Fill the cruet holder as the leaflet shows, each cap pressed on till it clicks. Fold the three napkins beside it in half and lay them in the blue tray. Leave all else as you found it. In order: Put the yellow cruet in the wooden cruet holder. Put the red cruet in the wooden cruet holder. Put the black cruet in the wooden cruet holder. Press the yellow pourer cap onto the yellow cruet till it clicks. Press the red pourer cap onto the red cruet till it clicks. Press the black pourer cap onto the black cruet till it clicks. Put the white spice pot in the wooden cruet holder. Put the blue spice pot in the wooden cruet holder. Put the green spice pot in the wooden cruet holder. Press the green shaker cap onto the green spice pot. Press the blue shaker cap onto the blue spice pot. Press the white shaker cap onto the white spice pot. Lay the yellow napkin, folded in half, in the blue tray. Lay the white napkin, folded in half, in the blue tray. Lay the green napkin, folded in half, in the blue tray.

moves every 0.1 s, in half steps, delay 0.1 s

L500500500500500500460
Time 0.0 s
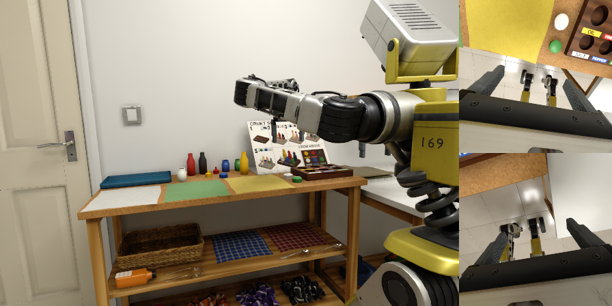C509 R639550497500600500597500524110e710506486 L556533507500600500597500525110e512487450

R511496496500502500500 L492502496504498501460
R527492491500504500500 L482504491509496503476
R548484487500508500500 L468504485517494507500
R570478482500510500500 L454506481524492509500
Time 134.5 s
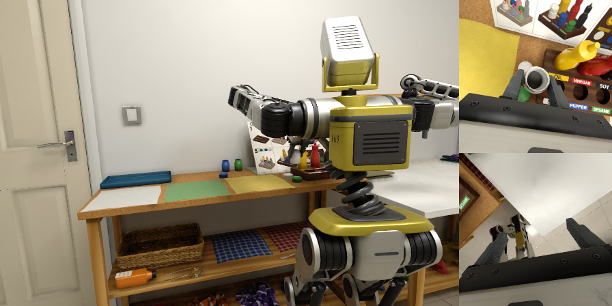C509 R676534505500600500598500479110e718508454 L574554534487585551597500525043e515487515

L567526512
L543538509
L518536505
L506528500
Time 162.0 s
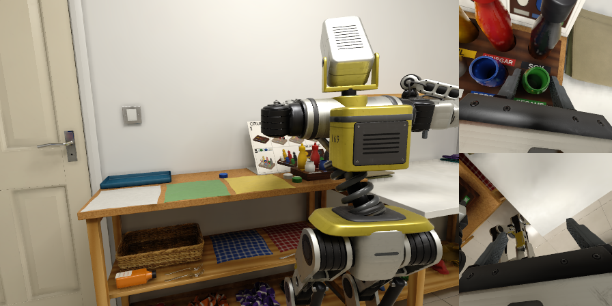C509 R676534505500600500598500479110e718508454 L621568546484577562597500524053e562502514

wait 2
L501482497
L500462494
L501440489
L498428486
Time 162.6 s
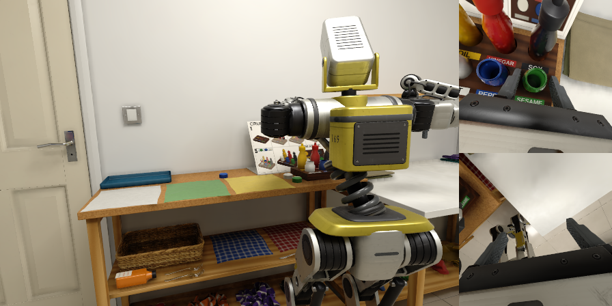C509 R676534505500600500598500479110e718508454 L622561545484577562597500524053e561498514

L486436483498508501500
L469456483494516500500
L453476484489522499500
L442490483489524499500
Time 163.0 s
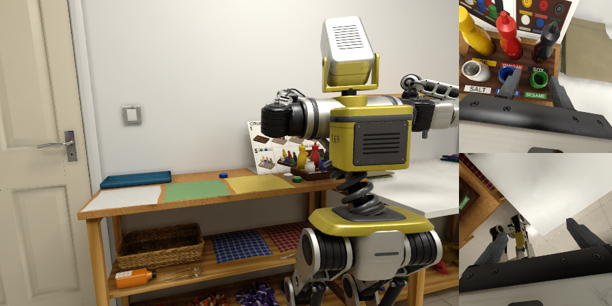C509 R676534505500600500598500479110e718508454 L616551541491579560599501514053e551491516

L438496482490526501500
L437496480487528500500
L436498478487528500500
L436500476487528500500
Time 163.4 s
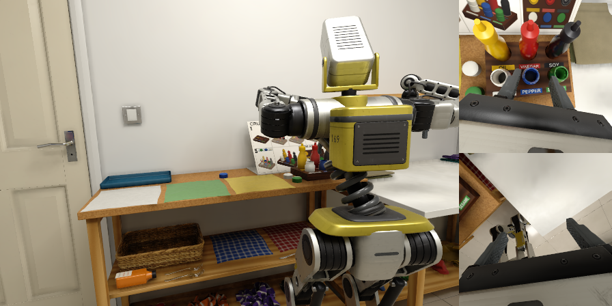C509 R676534505500600500598500479110e718508454 L602550537503584554600500493053e531488518

L438502476490528501500
L440504475490528503500
L443508474490528503500
L447510471493528504500
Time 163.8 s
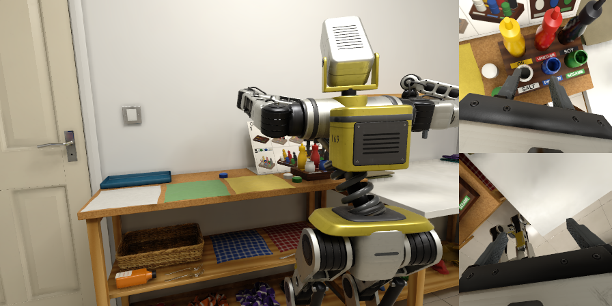C509 R676534505500600500598500479110e718508454 L589551531513588546596500472053e512489515

L446514469493528504500
L443514468493530504500
L443514468493530504500
L443512468493528504500
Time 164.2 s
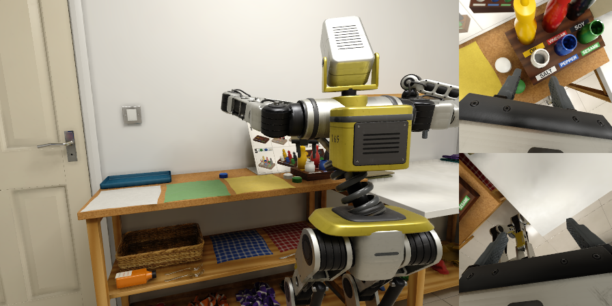C509 R676534505500600500598500479110e718508454 L577553524520590539588501452053e496492508

L446512469493528504500
L450516470492528502500
L459524475494526502500
L468532485495522504500
